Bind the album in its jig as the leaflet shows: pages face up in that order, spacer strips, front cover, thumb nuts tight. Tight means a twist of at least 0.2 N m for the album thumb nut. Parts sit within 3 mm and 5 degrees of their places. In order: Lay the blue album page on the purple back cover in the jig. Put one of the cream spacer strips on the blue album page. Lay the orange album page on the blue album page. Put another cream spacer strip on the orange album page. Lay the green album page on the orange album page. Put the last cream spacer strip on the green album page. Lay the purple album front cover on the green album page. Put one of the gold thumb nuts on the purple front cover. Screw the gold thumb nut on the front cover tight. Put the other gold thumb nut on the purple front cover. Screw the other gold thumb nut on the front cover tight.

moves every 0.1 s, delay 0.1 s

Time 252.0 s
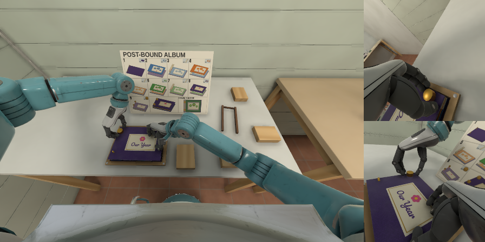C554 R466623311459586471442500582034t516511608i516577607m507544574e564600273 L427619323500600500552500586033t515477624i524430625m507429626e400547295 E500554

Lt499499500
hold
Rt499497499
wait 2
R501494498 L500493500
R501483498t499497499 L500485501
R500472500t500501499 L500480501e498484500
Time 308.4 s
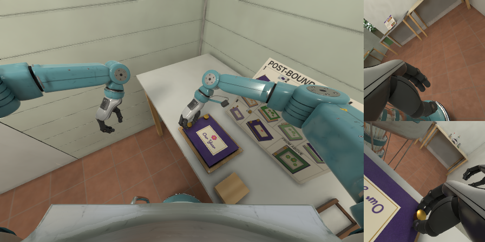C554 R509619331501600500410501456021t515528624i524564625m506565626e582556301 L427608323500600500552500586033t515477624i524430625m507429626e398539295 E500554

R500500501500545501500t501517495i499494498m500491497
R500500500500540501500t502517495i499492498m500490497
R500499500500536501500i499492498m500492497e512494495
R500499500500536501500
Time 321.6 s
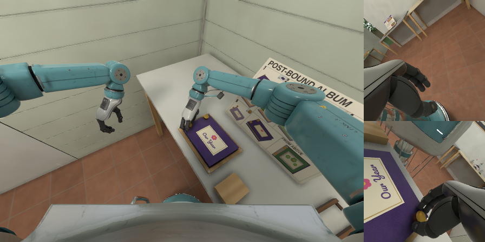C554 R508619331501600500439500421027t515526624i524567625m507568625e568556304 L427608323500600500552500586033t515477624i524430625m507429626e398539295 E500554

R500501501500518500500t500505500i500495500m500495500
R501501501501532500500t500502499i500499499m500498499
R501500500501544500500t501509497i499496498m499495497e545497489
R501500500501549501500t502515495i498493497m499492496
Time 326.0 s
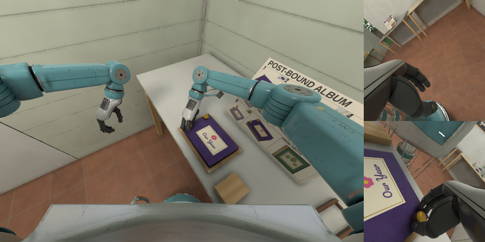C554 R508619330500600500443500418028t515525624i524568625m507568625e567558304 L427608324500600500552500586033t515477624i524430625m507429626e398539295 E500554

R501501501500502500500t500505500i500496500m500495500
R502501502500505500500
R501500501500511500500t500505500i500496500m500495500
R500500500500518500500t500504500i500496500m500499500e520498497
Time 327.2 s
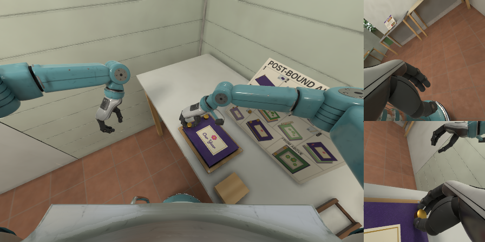C554 R509620331501600500403501525016t516533624i524563625m506565625e594554297 L427608324500600500552500586033t515477624i524430625m507429626e398539295 E500554

R501500501500539500500
R501500502500544500500
R501500502501549500500
R501499502501551500500
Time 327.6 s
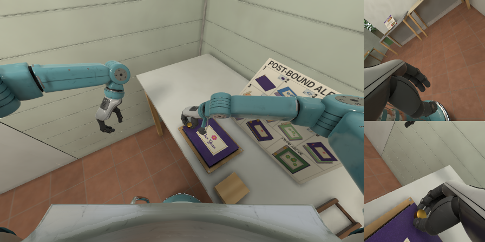C554 R508620331501600499434501575016t517532624i524563625m506564625e595558295 L427608324500600500552500586033t515477624i524430625m507429626e398539295 E500554

R501499503501552500500t499521492
R502499503501553500500
R502500502501548500500e461518505
R502500501501529499500
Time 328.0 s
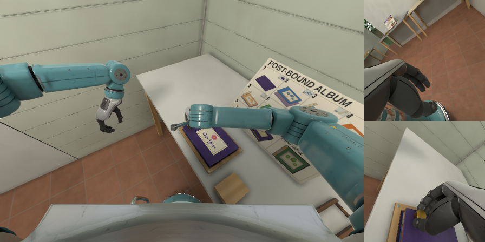C554 R508619331500600500504500600016t517531624i524562625m506563625e583569296 L427608324500600500552500586033t515477624i524430625m507429626e398539295 E500554

R503500501501511499500
Ri498492498m500490496
hold
hold
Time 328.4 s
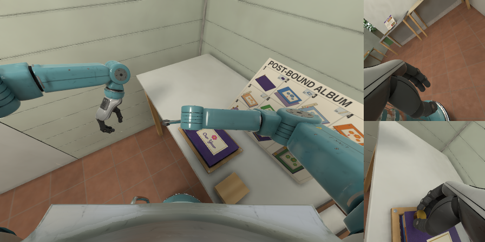C554 R508619331500600501521499598017t516531624i524562625m506563625e576572297 L427608324500600500552500586033t515477624i524430625m507429626e398539295 E500554

R502501501499497499500t499516495i499494498m500493497
R501501500499490499500t500505499i500498499m500498499
R501501500499472499500t500499500i500501500m500501500
R501500500499454500500t500499500i500501500m500501500e539480496
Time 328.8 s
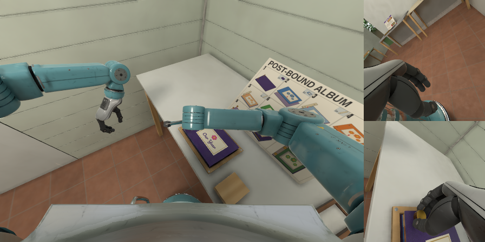C554 R508620331501600500511500599018t517530624i524563625m506564625e577571296 L427608323500600500552500586033t515477624i524430625m507429626e398539295 E500554

R501500500499444500500t499499500i500502500m500502500
R500500499499443500500t499498500i500503500m500503500
R500500499499448500500t499496500i500504500m500504500e524473498
R500500499499453501500t499496499e513467504
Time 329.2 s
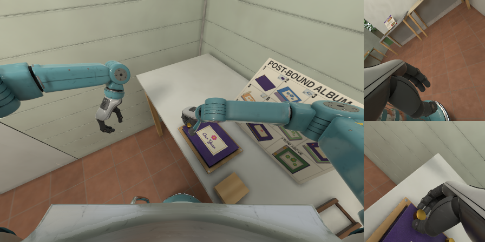C554 R508620331502600500432502574024t517527624i524566625m506567625e594560295 L427608324500600500552500586033t515477624i524430625m507429626e398539295 E500554

R500500500499457502500
R500500500499461501500t499499500
R500499500500464501500i500497499
R499499499500463501500t500501500i500495499
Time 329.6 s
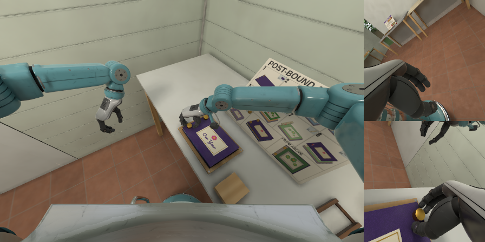C554 R508620331502600500405502531031t516524624i523572626m506569626e594551297 L427609323500600500552500586033t515477624i524430625m507429626e398539295 E500554

R499499497499460500500i501493499e484518504
R499499494498457500500i501491498
R500500492498465501500i502489498
R501500489497481501500i503488497
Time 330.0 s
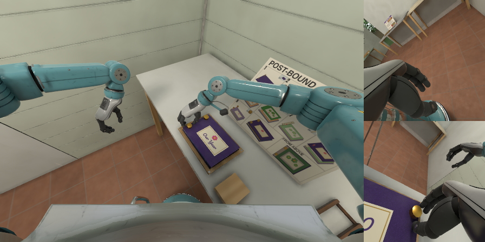C555 R508619333500600503404500473030t516525624i520573626m506569626e586556298 L427608323500600499552500586033t515477624i524430625m507429626e399539294 E500554

Ri504488497
Ri504488497
R504504488i505496499m500498499
R506505485497497497500t500510498i504494499m500494498
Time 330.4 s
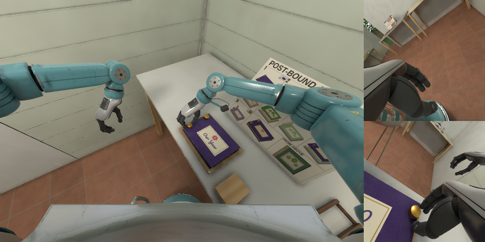C554 R507618333499600502405499470030t516525624i520572625m506568625e585557299 L427608323500600499552500586033t515477624i524430625m507429626e399539294 E500554

R510506479495497497500t501521494i503490497m500489496
R510506477495497497500t502527490i503484496m499487495
R509506479495498497500i504482496m500489496
R507506479495498497500
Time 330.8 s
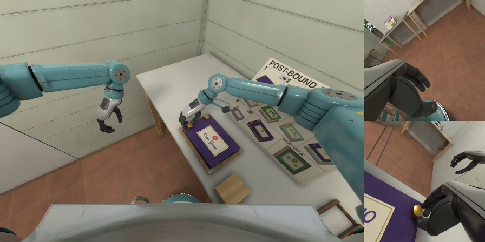C555 R509619332500600502404500473012t514539620i517576625m505557621e587556298 L427609323501600499552500586033t515477624i524430625m507429626e399539294 E500554

Rt505514494
Rt505514495i506477495m500498500
R501498497500500500500
Rt506515494m500497499
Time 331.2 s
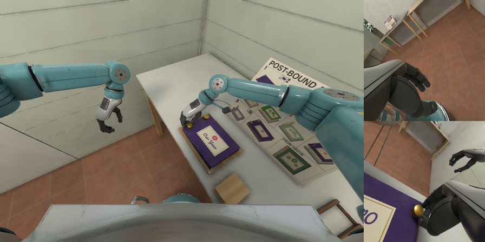C555 R509618332500600501403500476009t512542620i517577626m506554620e588556298 L427608323500600499552500586033t515477624i524430625m507429626e399539294 E500554

R502499495t505515494i503476495m500496499
Rt506515493i499484496m500494498
Rt507516493m500493498
hold
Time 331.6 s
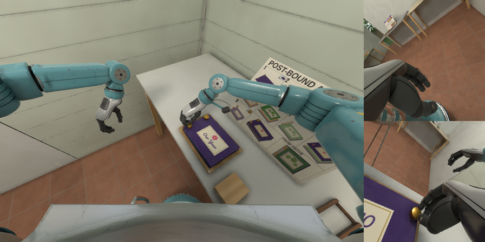C554 R509618333499600502403499476000t512544620i523565625m506553621e588557298 L427608323500600500552500586033t515477624i524430625m507429626e398539295 E500554

R503504494499501499500t506515493i499486496
R503506490498503498500t506515494i499486497m499494498
R503507489497508498500i499487497
R504507490498515498500t506514495i499486496
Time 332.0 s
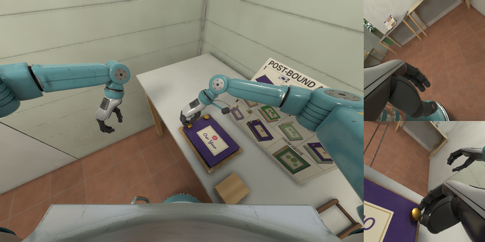C554 R508618332499600501402500482000t510544621i523563625m506553622e589556298 L427608323500600500552500586033t515477624i524430625m507429626e398539295 E500554

R505508492498524498500i499486496m500493497
R504508492498533499500t508510497i499488497m500495498
R504508492498538499500t507505499i499491498m500497499
R504508491498538499500t507500501i499494499m500499500
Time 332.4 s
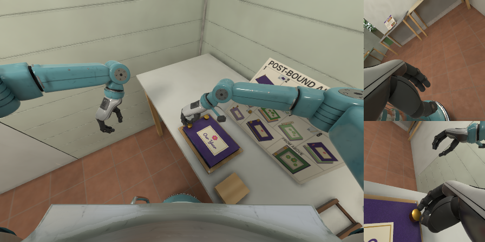C554 R509618332500600501403500526000t509544621i524563625m506554623e595553296 L427608323500600500552500586033t515477624i524430625m507429626e398539295 E500554

R503508491498539499500t507497502i500496499m501500501
R501508491498543500500
R501507492499547500500
R500507493499550500500
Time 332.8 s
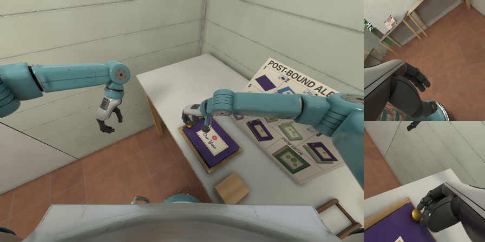C554 R509618331501600501430500571001t509543621i525564626m506555624e596557294 L427608323500600500552500586033t515477624i524430625m507429626e398539295 E500554

R499507494499553501500
R498507495499554501500
R497506495500551500500t506499501i498493499m499497499e456523506
R497506495500534499500t506500501i499494499
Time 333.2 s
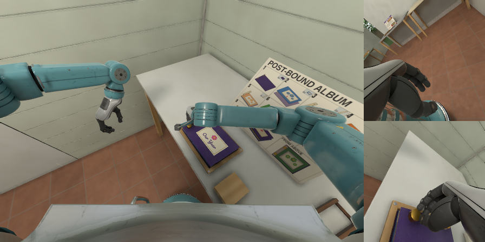C554 R510618331500600500498500600000t510545621i524562625m507556625e585568295 L427608323500600500552500586033t515477624i524430625m507429626e398539295 E500554

R496505496500514500500t506500501i499494499m499495498
Rt506501500i499494498
Rt507502500i499493498m500494497
Rt507503500m500493497
R492507495498496501500t506498501i499496498m500498498
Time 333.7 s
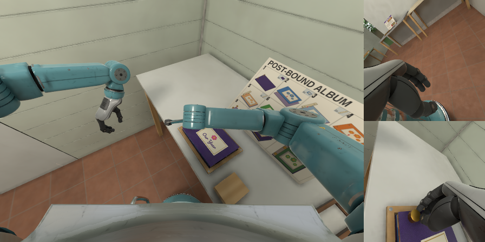C554 R510618331501600501520499598000t509546620i524560625m506556625e577571296 L427608323500600500552500586033t515477624i524430625m507429626e398539295 E500554

R488508494498492501500t506488503i499503500m500506500
R488509494498476501500t506479504i500507500m500512500
R490508494498458501500t506477505i500507500m500511500
R493507494498448502500t510473506e538481494
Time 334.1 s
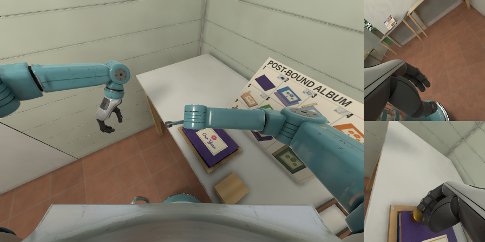C554 R508619331501600500505500600002t505546618i524564626m506561625e579570296 L427608323500600500552500586033t515477624i524430625m507429626e398539295 E500554

R495507494498448502500t513473506e533479495
R497507496499466502500t515478504e520487496
R499502499500486502500t508493501
Rt505497501
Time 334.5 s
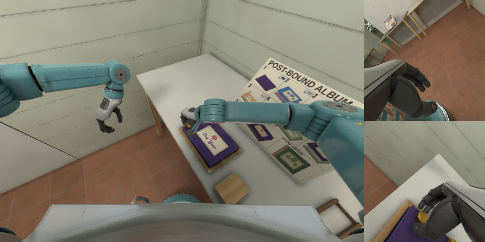C554 R507620330501600499444501583033t515521624i524569625m506569625e592562294 L427608323500600500552500586033t515477624i524430625m507429626e398539295 E500554

Rt503500501
R500503499t500501500i500498500m500499500
R502502500500501500500t498506500i500495500m500496500
R505501501i500495500
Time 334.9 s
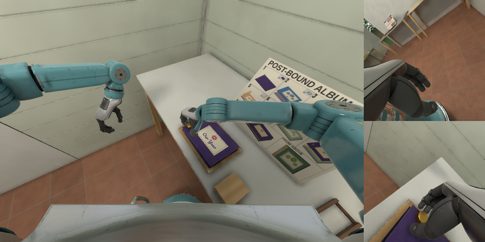C554 R507620329500600499442501581034t518520625i524568625m506568625e593562294 L427608323500600500552500586033t515477624i524430625m507429626e398539295 E500554

R504501501501502500500t497506500i500495500m500496500
R502501501t498506500m500501500
R501501500500504500500t499506500i500499500
R501501500500507500500t499506500
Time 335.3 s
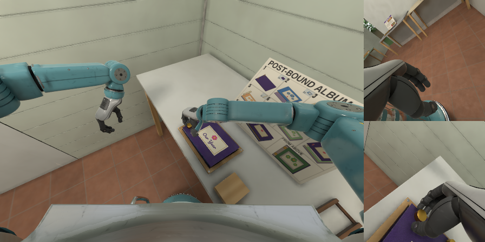C554 R508619330500600500443500582026t516525625i524565626m506567626e593562294 L427608323500600500552500586033t515477624i524430625m507429626e398539295 E500554

R501501500500514500500t500507500
R500502500500521500500t500507500
R500502500500525500500t500507499i499499499
R500502500500526500500t501507499
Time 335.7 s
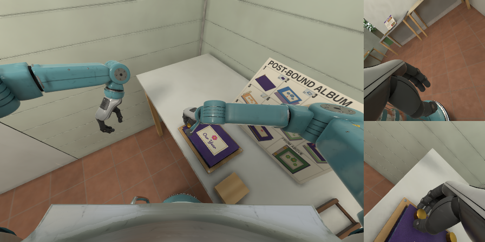C554 R508619330500600499460501592021t514531625i524566626m506568625e591565294 L427608323500600500552500586033t515477624i524430625m507429626e398539295 E500554

R500502500501526500500t502507498i499494499m500497499e480510504
R499502500501526500500t504518494i498488497m500492497
R499502500500526500500t506528489i497482495m500487495
R500501500500525500500t508531486i497481493m499487495
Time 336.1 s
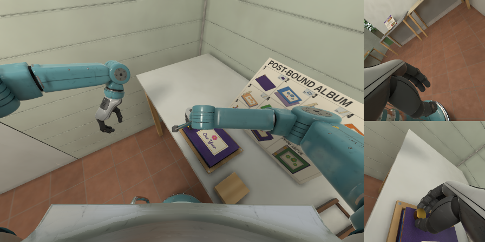C554 R508619330500600500496500600017t512534624i524566626m506566625e583569296 L427608323500600500552500586033t515477624i524430625m507429626e398539295 E500554

R500501500500517499500i497481493
Rt511530487
Rt512529487m500488495
Rt513529487
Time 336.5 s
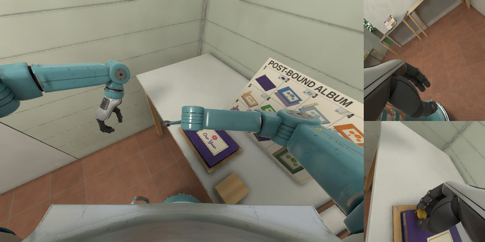C554 R508620330500600499520501598013t508536623i526564625m505564624e576572296 L427608323500600500552500586033t515477624i524430625m507429626e398539295 E500554

Rt511524490i496485495m500491496
R500500500500498500500t504509498i498494499m500496499
R500501501500493500500t500499500i500501500m499500500
R500501501500477500500t500499500i500501500m500501500e521489499
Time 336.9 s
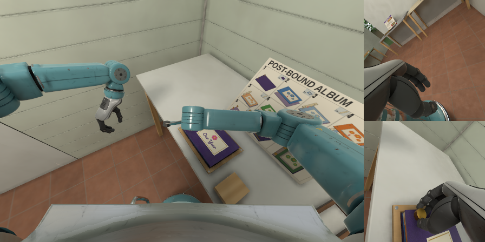C554 R508620330500600500516500599015t509534624i526564626m506565625e577572296 L427608323500600500552500586033t515477624i524430625m507429626e398539295 E500554

R500501501500459500500t500499500i500502500m500502500
R500501501500449501500t500499500i500502500m500503500
R501501500500449501500t499495500i500505500m500505500e536478494
R502501501501467501500t501492499i499503499m500506500
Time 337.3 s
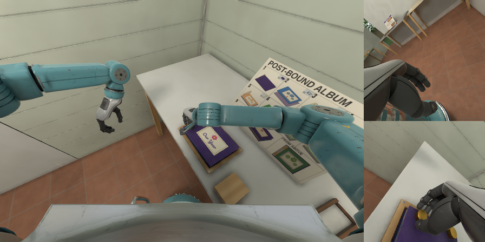C554 R508620330500600499460501592021t511531624i526567626m505568625e588567295 L427608324500600500552500586033t515477624i524430625m507429626e398539295 E500554

R501501501500487501500t503491499m501505500
R500501500t505492500i498500500m501501501
R500500500500499500500t505494500m501498500
R500500500m500496500
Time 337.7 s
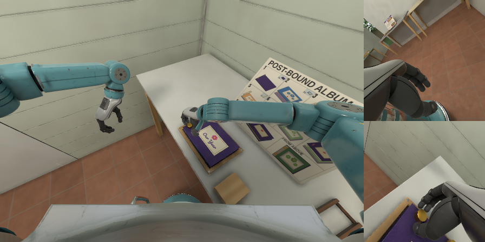C554 R508620330500600500443500582033t515523624i524569625m506572625e594562294 L427608323500600500552500586033t515477624i524430625m507429626e398539295 E500554

Rt502499501i500498500m500498500
Rt500503501i500494500m500495500
R500499500500501500500t499503501
R500500500500502500500t499505500i500494500m500495500
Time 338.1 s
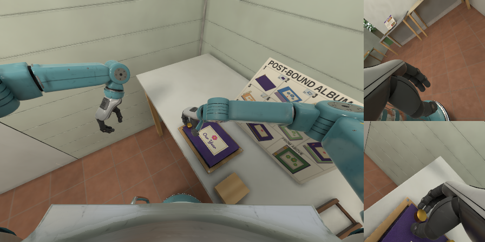C554 R508619330500600500443500582029t516523624i524565626m506567625e594562294 L427608323500600500552500586033t515477624i524430625m507429626e398539295 E500554

R500500501500503500500t499505500i500499500m500495500
R501500500500504500500t500505500m500495500
R501500500500507500500t500505500m500501500
R500500499500513500500t500505500
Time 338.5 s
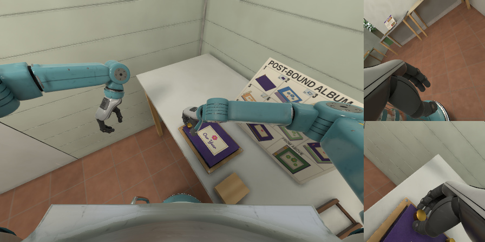C554 R508619330500600500448500586021t515528624i524565626m506565626e593563294 L427608323500600500552500586033t515477624i524430625m507429626e398539295 E500554

R500500499500520500500t500505500
R500500500500524500500t500504499i499495499m500495499
R500500500500525500500t502515495i498489497m500490497e481509504
R500500500501526500500t503525489i497484494m499485494
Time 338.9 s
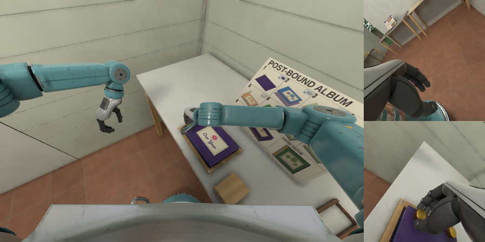C554 R508619330499600499474501597019t514531625i524564626m506565625e589566294 L427608323500600500552500586033t515477624i524430625m507429626e398539295 E500554

R500500500501525499500t505529488i497483494m499485493
R501500500500525499500t506529488i497483494m499484493
R501499500500524500500
R501500500500516500500t508529488e486503502
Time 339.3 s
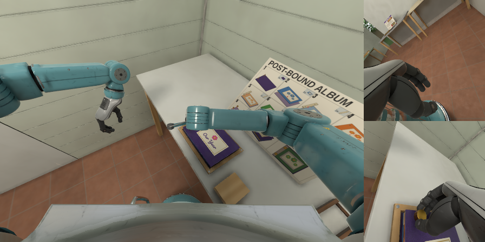C554 R508620330499600500510500599015t511532624i524562625m506564625e580571295 L427608323500600500552500586033t515477624i524430625m507429626e398539295 E500554

R501500500500507499500t509529488
hold
hold
R500500500500500500500t511529487
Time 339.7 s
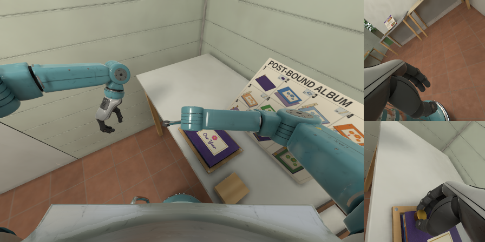C554 R508620330500600500520500598015t511532624i524561625m506564625e576572296 L427608323500600500552500586033t515477624i524430625m507429626e398539295 E500554

hold
hold
hold
R501500500499497500500t511527490i497486495m499485494
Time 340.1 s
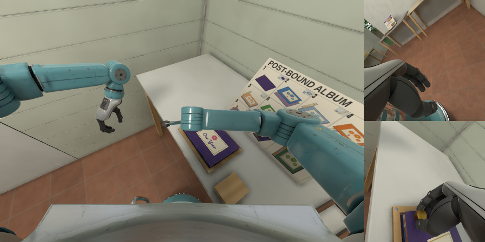C554 R508620330500600501520499598015t511532623i524561625m506564625e576572296 L427608323500600500552500586033t515477624i524430625m507429626e398539295 E500554

R501499500499491500500t505512497i499494498m500493498
R501499500499475500500t499500500i500501500m500501500
R501500499500458500500t499500500e536483496
R501500499500450500500t498499499i500501500m500502500
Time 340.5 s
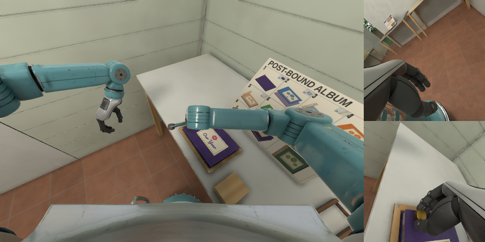C554 R508620330500600500485500599019t513530624i525563626m506565625e585568295 L427608323500600500552500586033t515477624i524430625m507429626e398539295 E500554

R500500500500451500500t498499499i500501500m500502500
R499500500500468501500t499497500i500502500m500504500
R500499500t501495500i499505499m500505499
Rt503495501i499504500m500503500
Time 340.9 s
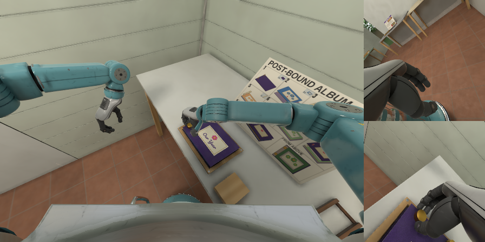C554 R508620330500600500442500582024t511528624i525565626m506568625e593563294 L427608323500600500552500586033t515477624i524430625m507429626e398539295 E500554

Rt503497501m500501500
Rt503503500i500497500m500498500
Rt501506500i500494500m500495500
R501500500500501500500t501506500
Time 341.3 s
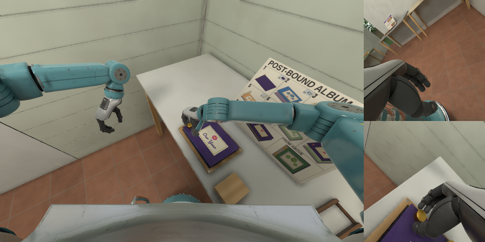C554 R508619330500600500442500582027t515526624i524567625m506569625e594562294 L427608323500600500552500586033t515477624i524430625m507429626e398539295 E500554

R501500500500502500500t500504500i500495500m500496500
R500500500500502500500t500504500i500499500m500495500
R500500500500504500500t500499500m500495500
R500500500500507500500t501510497i499493498m500496498
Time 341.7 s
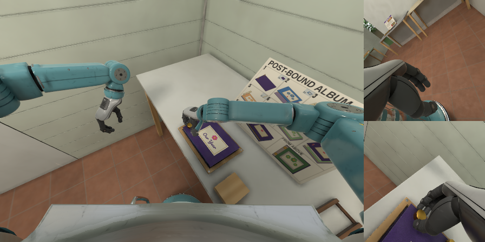C554 R508619330500600500445500583019t515530625i524564626m506564626e594563293 L427608323500600500552500586033t515477624i524430625m507429626e398539295 E500554

R500500500500515500500t502520493i498488496m500492496e492504502
R500500500500522500500t503522492i498488496m500491495
R500500500500525500500t503521493i498488496
R501499500500525500500t504521493m499490496
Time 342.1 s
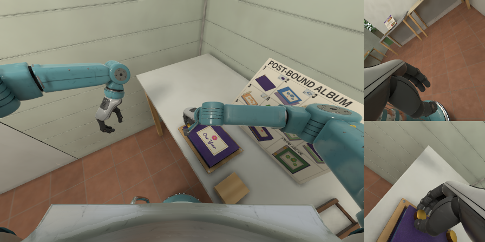C554 R508620330500600500466500594016t513532624i524562625m507564625e590565294 L427608324500600500552500586033t515477624i524430625m507429626e398539295 E500554

R501499500500525500500t506523492i497487496m499488495
R501500500500525499500t508526490i497487495m499486494e479507505
R501500501500526499500t510529488i496485494m499485493
R502499500500524499500
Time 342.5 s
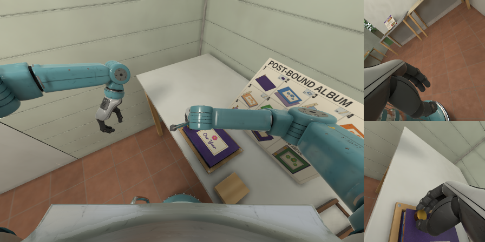C554 R508620330499600500502500600015t510533623i525561625m507564625e583570295 L427608323500600500552500586033t515477624i524430625m507429626e398539295 E500554

R501499500500515500500t512529488
R501500500500506499500
hold
hold
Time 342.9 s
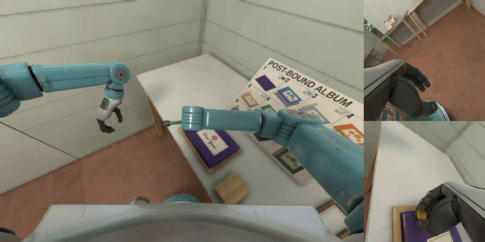C554 R508620330500600500520500598014t510533623i525561625m506563624e576572296 L427608323500600500552500586033t515477624i524430625m507429626e398539295 E500554

R501499500500497500500t510522492i497488496m500489496
R501499500500491500500t504508498i499496499m500496499
R500499500499475500500t500499500i500501500m500501500
R500500500499458500500i500501500m500501500e536481497
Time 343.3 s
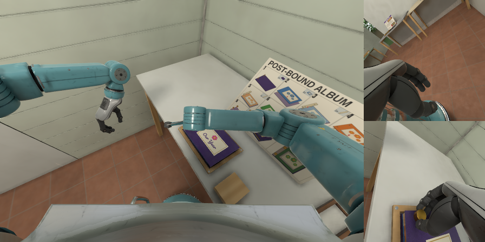C554 R508620330500600500510500599016t510532624i525562626m506564625e578572296 L427608323500600500552500586033t515477624i524430625m507429626e398539295 E500554

R500500500500448500500t499499500i500501500m500502500
R500499500500450501500t500499500i500502500m500503500
R500499500500468501500t500494500i500505500m500506500
R500499500501487501500t503494500i499505500m500504500
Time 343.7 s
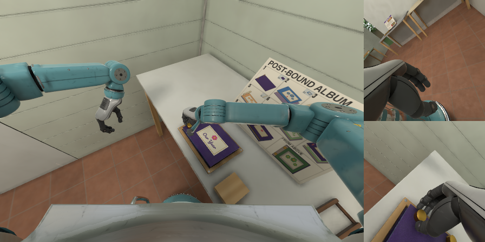C554 R508619330500600500447501585021t510529624i525565626m506567625e592564294 L427608323500600500552500586033t515477624i524430625m507429626e398539295 E500554

Rt504495500m500501500
Rt504499500
hold
hold
Rt501504501i499494500m501496501
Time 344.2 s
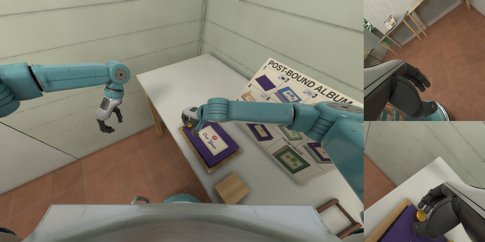C554 R508619330500600500443500582029t514524624i525569626m506569625e594563294 L427608323500600500552500586033t515477624i524430625m507429626e398539295 E500554

R501500500499501500500
Rt501504500i499493499m500495500
R500500500500502500500t500506500i500496500m500494500
R500500500500504500500i500499500m500499500
